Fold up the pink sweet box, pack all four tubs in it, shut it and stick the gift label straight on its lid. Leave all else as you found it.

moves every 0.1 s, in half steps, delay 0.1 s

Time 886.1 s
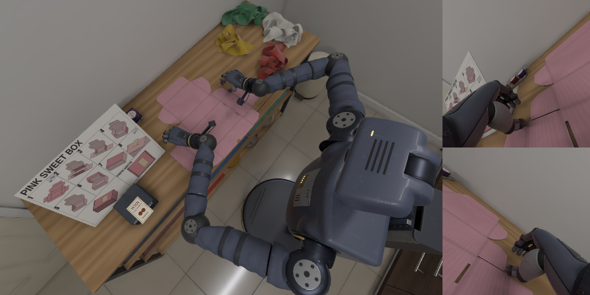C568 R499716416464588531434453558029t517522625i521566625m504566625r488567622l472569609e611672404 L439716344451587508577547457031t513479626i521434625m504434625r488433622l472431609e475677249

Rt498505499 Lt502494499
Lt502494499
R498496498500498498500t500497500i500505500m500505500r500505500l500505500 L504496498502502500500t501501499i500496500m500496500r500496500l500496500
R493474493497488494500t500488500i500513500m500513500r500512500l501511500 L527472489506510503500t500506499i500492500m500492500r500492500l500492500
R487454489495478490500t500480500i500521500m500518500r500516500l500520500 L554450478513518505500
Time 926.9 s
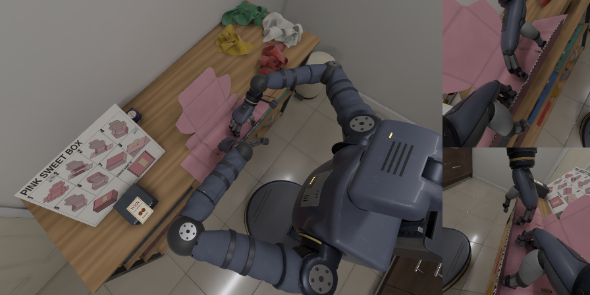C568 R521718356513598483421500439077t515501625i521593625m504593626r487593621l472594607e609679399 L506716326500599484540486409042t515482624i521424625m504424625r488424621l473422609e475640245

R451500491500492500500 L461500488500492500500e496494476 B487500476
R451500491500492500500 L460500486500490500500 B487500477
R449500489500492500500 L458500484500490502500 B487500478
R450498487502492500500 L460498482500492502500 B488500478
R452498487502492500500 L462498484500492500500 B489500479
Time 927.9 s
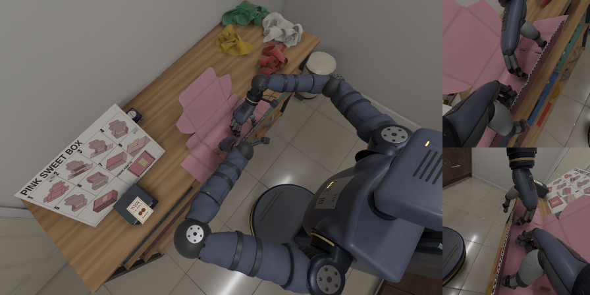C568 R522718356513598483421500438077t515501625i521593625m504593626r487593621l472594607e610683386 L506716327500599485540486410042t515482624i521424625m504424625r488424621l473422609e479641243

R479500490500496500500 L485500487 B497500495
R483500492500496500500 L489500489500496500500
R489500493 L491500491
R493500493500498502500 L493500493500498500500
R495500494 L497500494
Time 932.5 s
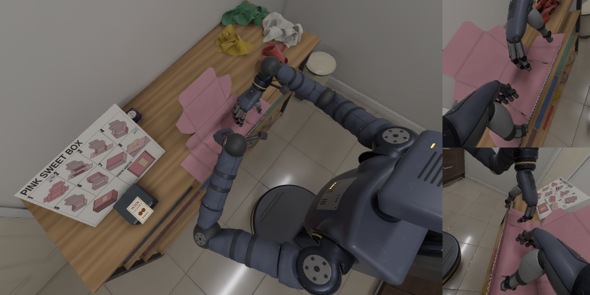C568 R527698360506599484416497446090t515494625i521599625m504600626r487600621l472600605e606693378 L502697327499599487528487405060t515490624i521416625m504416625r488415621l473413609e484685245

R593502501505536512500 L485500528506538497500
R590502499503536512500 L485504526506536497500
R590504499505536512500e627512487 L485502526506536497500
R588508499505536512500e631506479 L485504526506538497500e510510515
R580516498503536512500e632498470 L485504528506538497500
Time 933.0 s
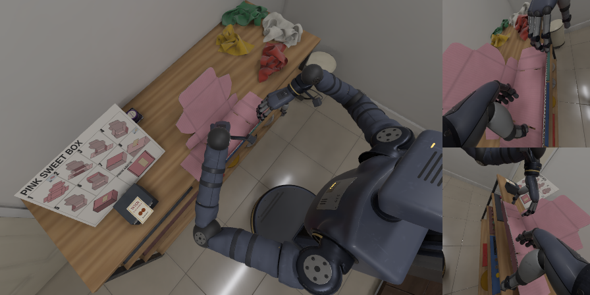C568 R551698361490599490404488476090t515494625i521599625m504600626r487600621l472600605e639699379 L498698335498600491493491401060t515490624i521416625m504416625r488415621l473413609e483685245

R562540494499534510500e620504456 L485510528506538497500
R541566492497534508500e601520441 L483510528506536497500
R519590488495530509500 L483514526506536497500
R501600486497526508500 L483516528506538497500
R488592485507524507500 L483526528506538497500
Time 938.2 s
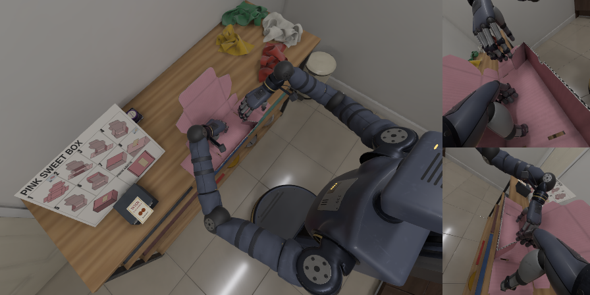C568 R531702368494600497413493452091t515494625i521600625m504599625r488600621l472600605e619699379 L491720347499600501441500419057t514489624i521413625m504420625r488415621l473413609e491692256

R529494551495528513500i500499500 Lt501492500i500509500m500498500
R530502555495532511500 Lt501496500i500506500
R521504544495524509500 Lt501497500m500497500
R508504523498512504500 Lt501498501i500503501m500498501
Lt501498501
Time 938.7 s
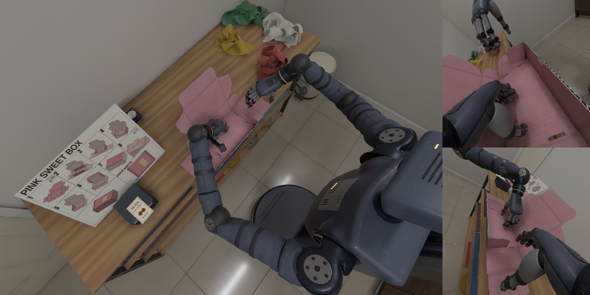C568 R538700379483598495405482473090t515494625i521599625m504599625r488600621l472600605e632700379 L491720348499600501441500419057t514488624i521415625m504419624r488415621l473413609e491692256

Lt501499501i500502501m500498501
Lt501500500i500501500
hold
R494504503
R494506503 Lt501500500
R494506503
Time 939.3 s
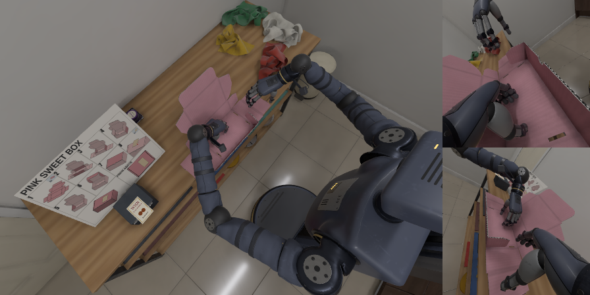C568 R538700379483598496405483474090t515494625i521599625m504599625r488600621l472600605e633700379 L491720348499600501441501419057t514489624i521416625m504418625r488415621l473413609e491692256

hold
hold
R486506538495502513500t500503500i500496500m500496500r500495500l500498501 Lt501500501
R475510571492504525500t500511500i500488500m500488500r500487500l500492504
R468516584491504529500m500488500r500487500
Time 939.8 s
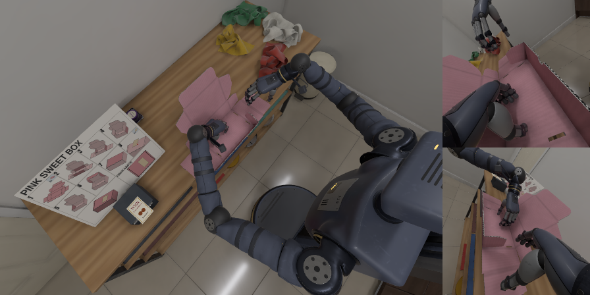C568 R536700384477597494406476475086t515496625i521597626m504597625r488597621l472599605e633701379 L491720348499600501441501419057t514489624i521416625m504418625r488415621l473413609e491692256

R464520580493504527500t500509499i500489500m500488500r500487500l500492503
R455530569494502521500t500509499i500489500m500488500r500488500l500490502
R446538562496498517500t500510500i500489500m500488500r500488500l500486501
R442542558497496514500t500512500i500488500m500488500r500488500l500488500 Lt501501500
R441542556497498514500t500511500i500488500m500488500r500488500l500490499
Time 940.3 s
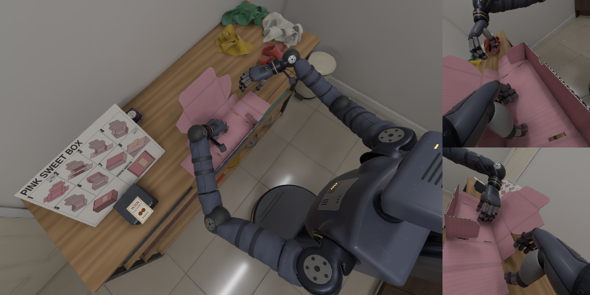C568 R525707402457590488413456478051t515512624i521578626m504577625r488577621l472581610e626705376 L491720348499600501441500419057t514489624i521416625m504418625r488415621l473413609e491692256

R441544552497498514500t500510500i500487500m500488500r500488500l500489500
R439544548497498512500t500510500i500487500m500488500r500488500l500488500
R431544537t500510500m500489500r500493500l500488500
R428542521t500511500i500493500m500495500r500495500l500495500
R439530496t500506500i500498500m500499500r500497500l500495500
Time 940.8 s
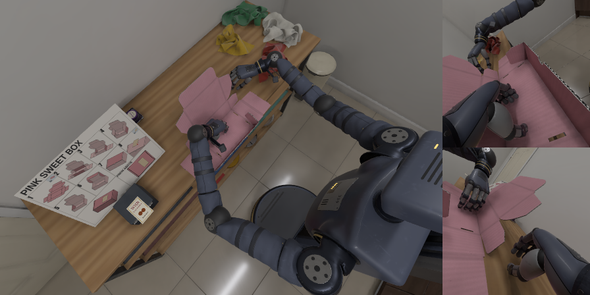C568 R508717413449585485419447477017t515528624i521560626m504560626r488561621l472564609e608701374 L491720348499600501441501419057t514489624i521416625m504419625r488415621l473413609e491692256

R455516474t501510497i500492498m500496499
R462510466t503522491i499486494m501491497
R468510465t504530486i499482492m501489496
R495504472t502521490i499489495m500493497
R526500481t499491504i501505502m499506502
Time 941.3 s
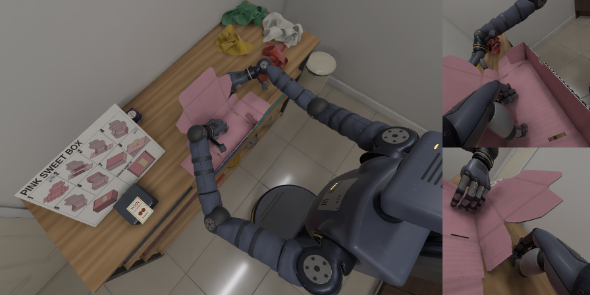C568 R499720406449585486418447477000t515545620i520553624m505551623r488558621l472560609e600701371 L491720348499600501441501419057t514489624i521416625m504418625r488415621l473413609e491692256

R543496486t500494503i501501501m500504502
R545496483500500498500t500491504i501504501m500506502
R543496484
R541496484500500496500
R538498478499500494500
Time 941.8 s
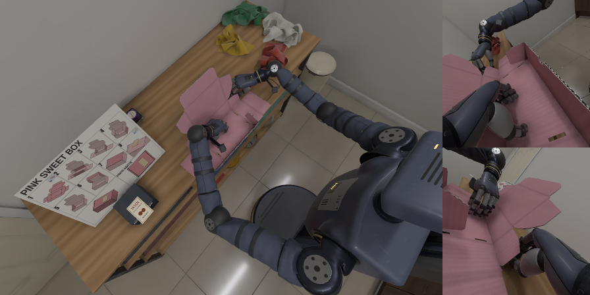C568 R510718401450585487418448477006t515537624i521557625m504557625r488558621l472560609e612709370 L491720348499600501441501419057t514489624i521416625m504418625r488415621l473413609e491692256

R535498472501500494500
R531498469501498492500
R525498467501498490500
R514500478
Ri500499500
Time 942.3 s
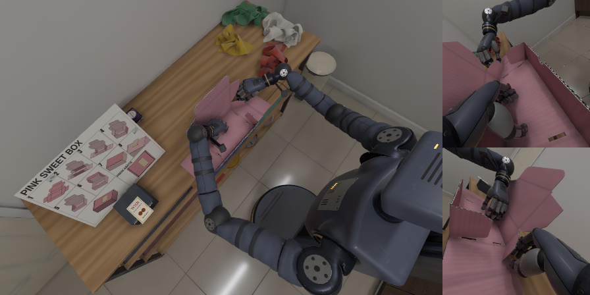C568 R520716393456589488414454476007t515536624i521558625m504558625r488558621l472560609e623712370 L491720348499600501441501419057t514489624i521416625m504418625r488415621l473413609e491692256

hold
R494504503500500498500
hold
hold
R493498475501500492500
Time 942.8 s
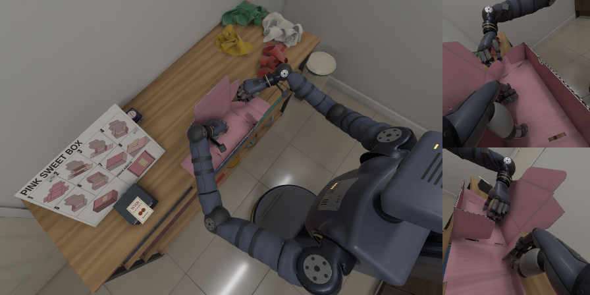C568 R520716392456589488414455476006t515536624i521557625m504558625r488558621l472560609e624712370 L491720348499600501441501419057t514489624i521416625m504418625r488415621l473413609e491692256

R491492447504502483500
R482494440504514481500
R473498451502526484500
R467502457501532488500
R464502461501534492500i501501501
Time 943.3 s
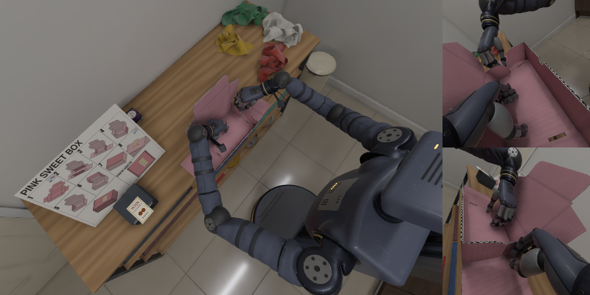C568 R517715380467594495407467487006t515536624i521557625m504557625r488558621l472560609e624712370 L491720348499600501441501419057t514489624i521416625m504419625r488415621l473413609e491692256

R460506464499536494500i500501500
R456510466500534496500
R453514475500530498500
R454514483500528498500
R455514489500524498500m500501501
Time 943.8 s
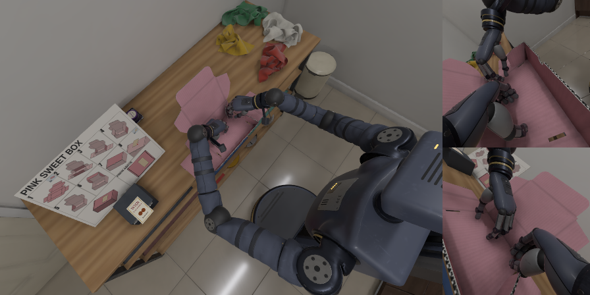C568 R507716371471595505406470516006t515536624i521558625m504557625r488558621l472560609e614716364 L491720348499600501441501419057t514489624i521416625m504419625r488415621l473413609e491692256

R459514490500520500500
R473512495500512500500
hold
hold
R500500504500498498500
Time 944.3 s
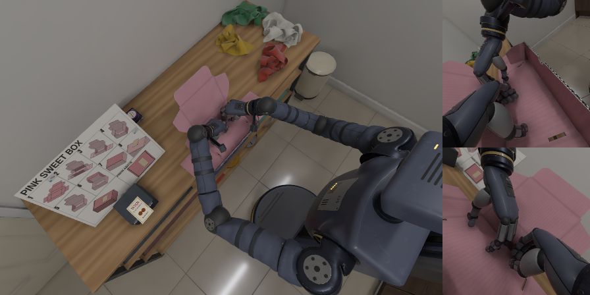C568 R501718369472596508408470527007t515536624i521558625m504558626r488558621l472560609e607718359 L491720348499600501441501419057t514489624i521416625m504418625r488415621l473413609e491692256

R521478508499490494500
R543454512499480490500
R546442515497472490500
R536442514497468492500
R530444515497468494500
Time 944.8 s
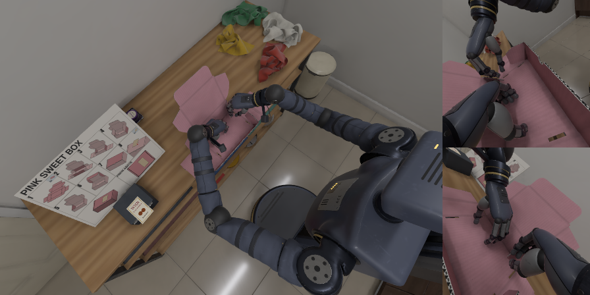C568 R510708371476597504404476513007t515536624i521558625m504558626r488558621l472560609e610713366 L491720348499600501441501419057t514489624i521416625m504418625r488415621l473413609e491692256

R534450519500470496500
R551466527498470504500
R566482535497472512500
R574490539496474517500
R570492537498476516500
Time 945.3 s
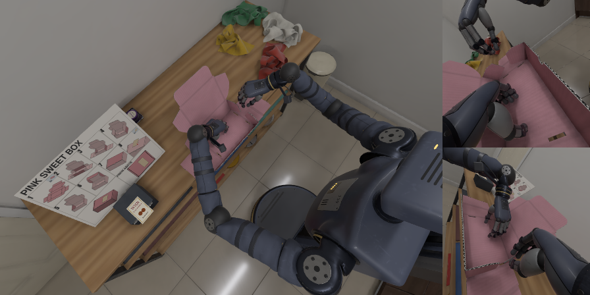C568 R524697377472596496405471487007t515536624i521558625m504558626r488558621l472560609e618707373 L491720348499600501441501419057t514489624i521416625m504418625r488415621l473413609e491692256

R543498524499484508500
R511502511498494502500
hold
hold
R525516493t500495500i500504500m500504499r500505500l500504500
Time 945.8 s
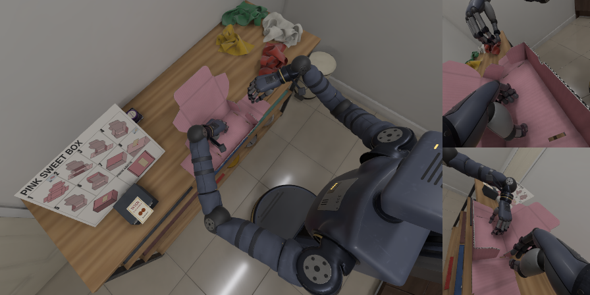C568 R532696380466594493409465478007t515536624i521558625m504558626r488558621l472560609e629707374 L491720348499600501441501419057t514489624i521416625m504418625r488415621l473413609e491692256

R557530484498500502500t500487500i500513500m500513499r500513500l499512500
R570536479t500484500i500516500m500515500r500512500l498515500
R568536479498500502500m500512500r500511500l500511500
R560544478498502504500r500507500l501507500e578528456
R550554479498504504500
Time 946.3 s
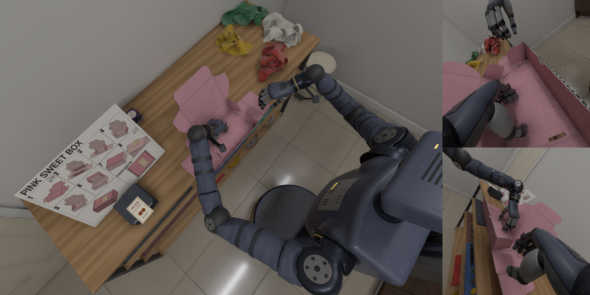C568 R547703375464593492410463479037t515521624i521573625m504573625r488572622l471575609e645712369 L491720348499600501441501419057t514489624i521416625m504418625r488415621l473413609e491692256

R540564478497508506500m500501500
R532570479497512506500
R524576479499514508500
R514576484499518510500
R503576490497522514500
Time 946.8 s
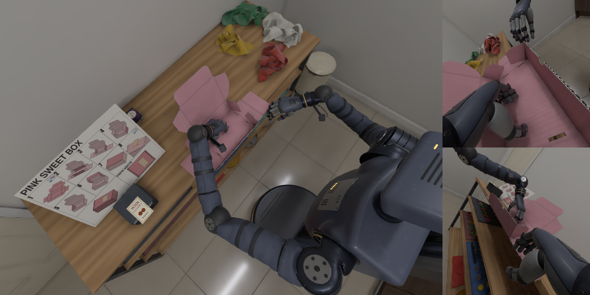C568 R557720369456589495411455488040t515519624i521574625m504574625r487575622l472577609e663721351 L491720348499600501441501419057t514489624i521416625m504418625r488415621l473413609e491692256

R489574495498524518500e510542396
R480570498499520514500e491536416
R474566503501514506500e484524445
R470562505500510504500e480518466
R469556507500508504500e477516474
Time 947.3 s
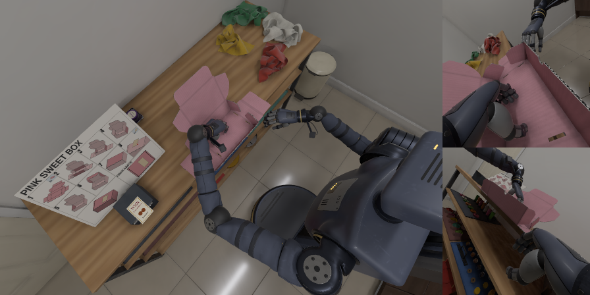C568 R554738368445584503416445504040t515519624i521574625m504574625r488575622l472577609e665730328 L491720348499600501441501419057t514489624i521416625m504418625r488415621l473413609e491692256

R466536518e470514497
R463510530500502500500
R480480536500500502500
R499458534500498502500
R511446533500498504500
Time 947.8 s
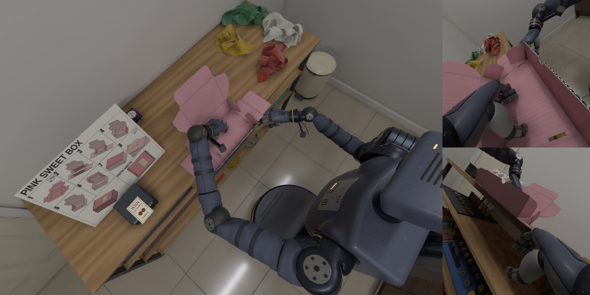C568 R547741373443582504418443506040t515519624i521574625m504574625r488575622l472577609e658732329 L491720348499600501441501419057t514489624i521416625m504418625r488415621l473413609e491692256

R511442533500496504500
R507442527498490502500
R502440524498484500500
R498442520500478498500e486476562
R492446519500474496500
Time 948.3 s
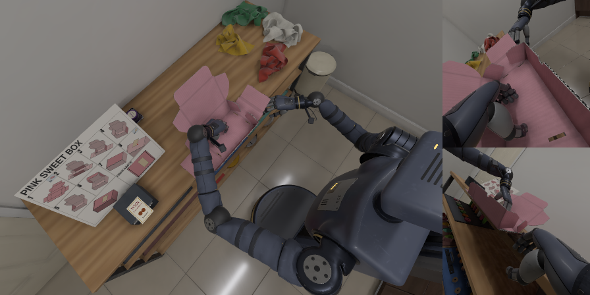C568 R550724380441581499419441498040t515519624i521574625m504574625r488575622l472577609e659728341 L491720348499600501441501419057t514489624i521416625m504418625r488415621l473413609e491692256

R486452516499468494500m500502501
R479456512501466492500
R473458511503464492500
R471460511503464490500m500500499
R465464510503466490500
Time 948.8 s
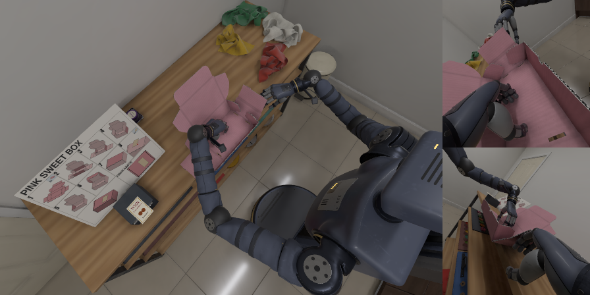C568 R547712382449584484420446473040t515519624i521574625m504575626r488575622l472577609e650719360 L491720348499600501441501419057t514489624i521416625m504418625r488415621l473413609e491692256

R460468506505466489500
R456470504505466487500
R454468505507466487500
R450468499507466489500m500500501
R445470494509468489500
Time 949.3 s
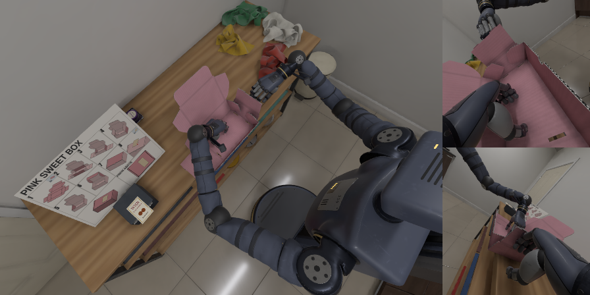C568 R537702383465590474428456446040t515519624i521574625m504574625r488575622l472577609e630707374 L491720348499600501441501419057t514489624i521416625m504418625r488415621l473413609e491692256

R441472490509470489500
R442474488509474489500
R461484492505484493500m500502500
hold
hold
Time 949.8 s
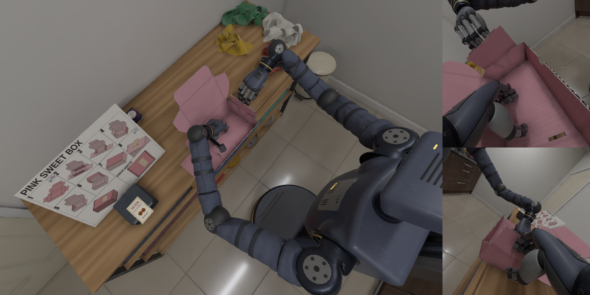C568 R526696380478594474439466428040t515519624i521574625m504573625r488575622l472577609e609695379 L491720348499600501441501419057t514489624i521416625m504418625r488415621l473413609e491692256

R498500504502502498500
R499478506504500496500
R501454510506500495500
R503442514506500495500
R503444514505500493500m500501500
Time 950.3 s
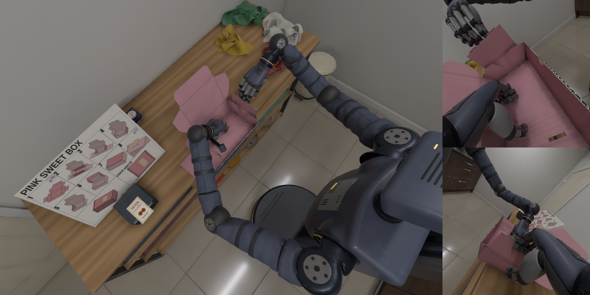C568 R528689381480595477438469428040t515519624i521574625m504574625r488575622l472577609e608692380 L491720348499600501441501419057t514489624i521416625m504418625r488415621l473413609e491692256

R499466508
R496490504502500498500m500499500
Rm500499500
hold
Rt500495500i500505500m500504500r500504500l500504500 L495532494
Rt500490500i500510500m500510500r500510500l500509500 L495514494
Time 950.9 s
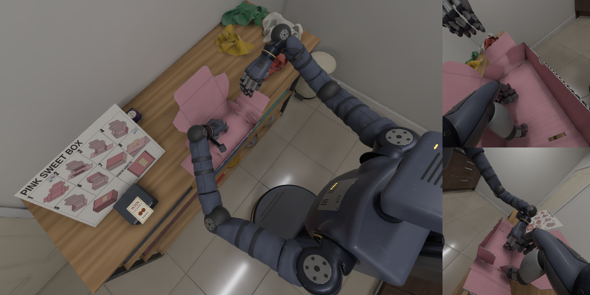C568 R528682382482596479438473427040t515519624i521574625m504574625r488575622l472577609e606686382 L491720348499600501441501419057t514489624i521416625m504418625r488415621l473413609e491692256

R490506499502502498500 L493492493
R465514475509504491500l500506500 L479462474496492500500
R438520448518506482500 L465436453498484500500t500501500i500499500m500499500
R425524431524508479500 L456432444498476500500i500499500
R425530433524510479500 L457446448496468498500
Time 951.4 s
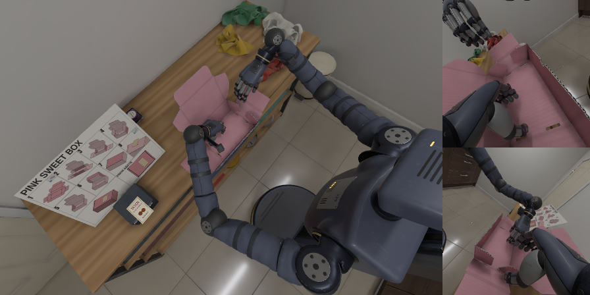C568 R522685378488598486434482427059t515510624i521584625m504584625r488585622l472587610e601685380 L487713343499600499446499416059t515490624i521416625m504416625r488415621l473413609e488690252

R438550444516508484500 L462460460494464499500
R453568457511504491500 L467470469494464499500
R471584471506502495500 L469474473494464499500
R482594482 L469474473496464500500
R491598491 L469478473496464500500
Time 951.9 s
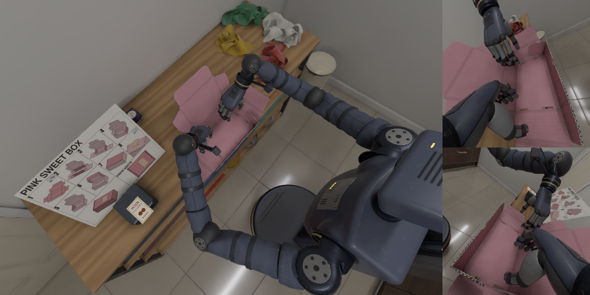C568 R507700364501600500429501429060t515509624i521584625m504584625r488585622l472587610e590687374 L477702332502600495475495403060t515490624i521416625m504415625r488415621l473413609e483686242

R498594496 L471486477494464499500
R502572500 L474490481494464499500
R502550500 L476494482494464501500e492488481
R500536500 L476498484496464500500
R502536500 L476500484496466498500
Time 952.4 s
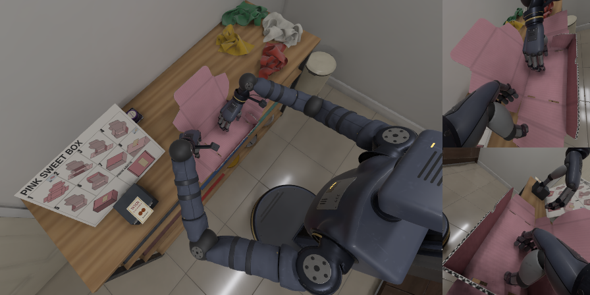C568 R506720363500600500429500429059t515509624i521584625m504584625r488585622l472587610e594697371 L470698326504600491508491401060t515490624i521416625m504415625r488415621l473413609e481683236

R502540502 L475506489494466499500
Ri500502501m500502501 L473508493494464499500
Rm500503501 L475508494496464500500
Rt501502501i501503501 L475510494494464501500
L477512494494464499500
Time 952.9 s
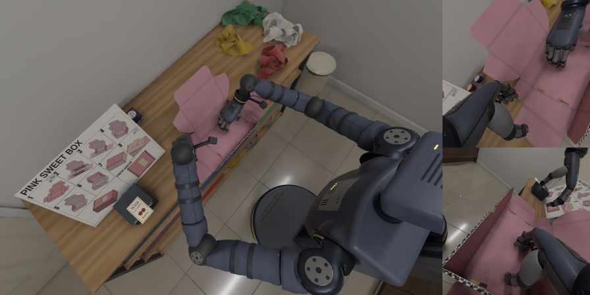C568 R506720363499600500429499430059t514508624i521583625m504583625r488585622l472587610e594697370 L464698321508599490540487409060t515490624i521416625m504415625r488415621l473413609e480683234

Rm500504501 L478512496496464498500
R500540502t502502501i501504501 L482516498494464499500
Rm500504501 L486518499494466499500
L490522503494466499500
Ri500505500 L495524507496466498500
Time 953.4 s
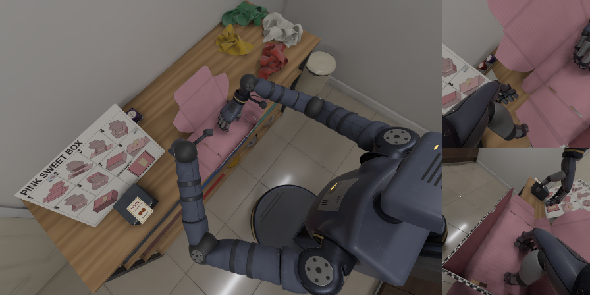C568 R506720363499600500429499430060t515509625i521583626m504584625r488585622l472587610e594697370 L460701319513599489567483428060t515490624i521416625m504415625r488415621l473413609e480683235

L497518506496478500500
hold
Ri500506500
hold
hold
hold
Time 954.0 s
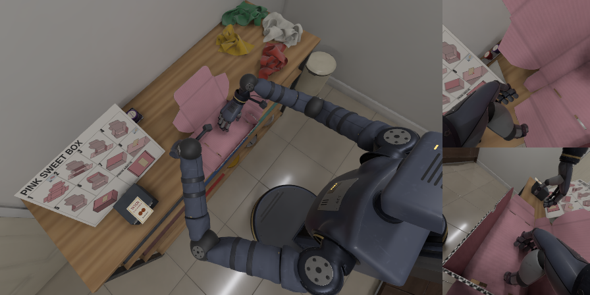C568 R506720363499600501429500430060t515509625i521583625m504584625r488585622l472587610e594697370 L460704319515598488578481440060t515490624i521416625m504415625r488415621l473413609e481684237

Rt502502500i500507500 L493506507
L491508509
L491508509
hold
Ri500507500
Ri500508500
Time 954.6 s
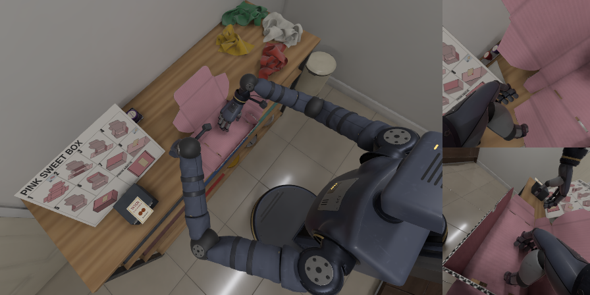C568 R506720363499600500429499429060t515509624i521583625m504585625r488585622l472587610e594697371 L460704320514598488578481440060t515490624i521416625m504415625r488415621l473413609e481684238

hold
Lt500501500i500498500
Lt500511500i500487498m500493499r500497500
Lt498526497i500471492m500478496r500485498l499493498
Lt499537489i500464486m500466490r500470493l499483493
Ri500509500 Lt501534484i500468485m501467487r500461485l498470482
Lt501523484i500480488m501474486r500471487l498470478
Rt502502501 Li500491494
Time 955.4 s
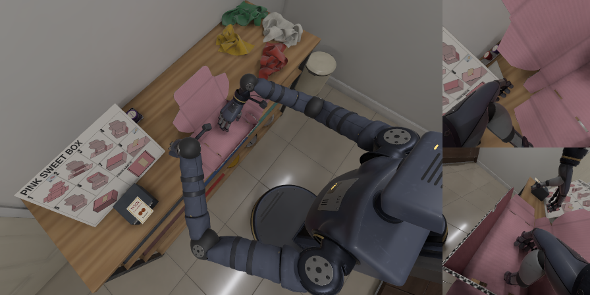C568 R506720363499600500429499429060t515509624i521583625m504585625r488585622l472587610e594697371 L460704320514598488578481440096t514526616i521379613m504384617r488387615l471397602e481684238

Lr500493495l499490489
Ri500509499 Lr500496497
Rm500501500 L497514506
L499534510500502498500
R502540502t501504500i500497501m500501501 L506544518
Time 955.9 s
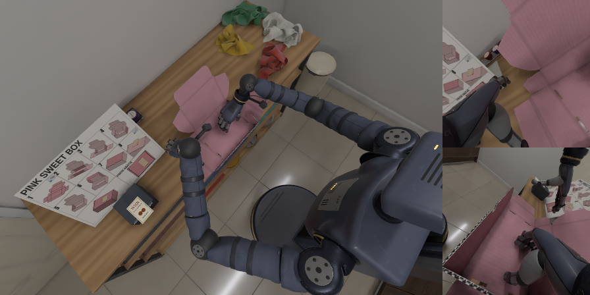C568 R506720363499600501429500429064t515509625i521590625m504584625r488585622l472587610e594697370 L460705320514598489578482440096t515536606i521370607m504370608r487370605l470377586e481684238

Rt501512499i500490501m500499501 L517534528
Rt501521497i500485500m500496500 L526520538
R504540504t502527497i500481500m500495500 L531512543
Rt502526497i500482500 L530508533
Rt502518498i500486500m500498500 L525500510
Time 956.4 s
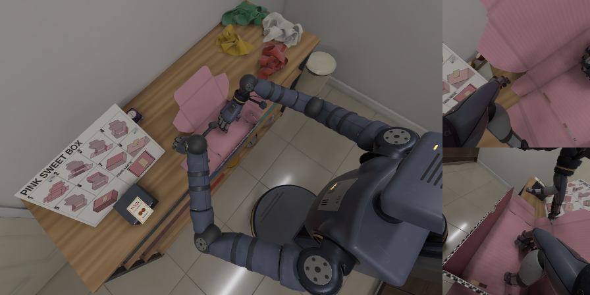C568 R506720363499600501429500430059t514511624i521588625m504581624r488585622l472587610e594697370 L466712327515598488577481439096t515536606i521370607m504370608r487369605l470377586e484688243

Rt501508499i500490500m500501500 L523498488e496500484
Rt501501500i500492500m500503500 L520496480
Rt501498501i500494500 L522498480500500500500
Rt501497501i500496500m500503500 L524502483
Rt501496501 L524504483500500500500
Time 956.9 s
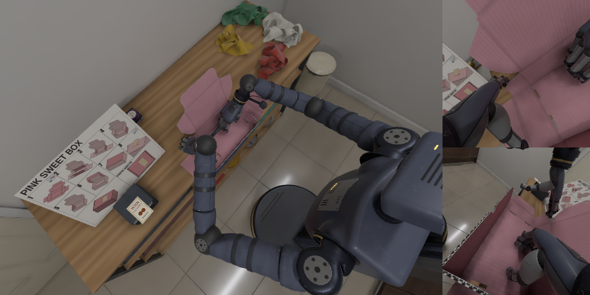C568 R506720363499600500429499430050t515518623i521585625m504581624r488585622l472587610e594697370 L473710325514598489577482439096t515536606i521369606m504370608r487369605l470377586e484688240

Rt501495501i500497500 L522502482500500500500
Rt501494501i500498501m500501501 L519506486502500504500i500502501
L508512495507500511500
Rt501494501 L500518502512502515500
Ri500499500 L498520504514500517500
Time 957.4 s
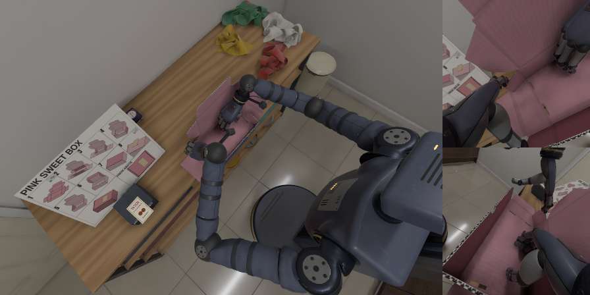C568 R506720362499600500429499429051t515517623i521584625m504582625r488585622l472587610e594697370 L478711320510599492578488439096t515536606i521370607m504370608r487369605l470377586e484691235

Rt500493501 L497518506512500515500
Rm500502500 L493510515
L490508523t502499501
L491508527
L495508529t505499502i501501501
